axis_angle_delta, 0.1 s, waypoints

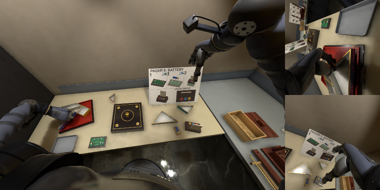R 493 -126 447, 0 0 -100, 100 0 0, 96, tips 15 -12 123, 21 106 124, 4 106 125, -13 107 122, -28 104 102. L 344 589 51, 44 11 -89, 14 97 19, 0, tips 16 -40 125, 26 -53 125, 7 -53 125, -10 -43 56, -22 -42 51. Base. Camera 126 15 678, 63 12 -76, 19 -98 0

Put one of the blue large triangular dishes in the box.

right position: 0.1 -0.1 0.0; thumb: 0.0 0.0 0.0
left position: 0.0 0.2 -0.8; rotation: 0.94 -0.33 -0.10 0.2; thumb: 0.4 -2.8 -1.3; index: -0.5 1.3 -0.6; middle: -0.2 1.1 -0.6; ring: 0.1 0.1 0.1; little: 0.1 0.1 0.1
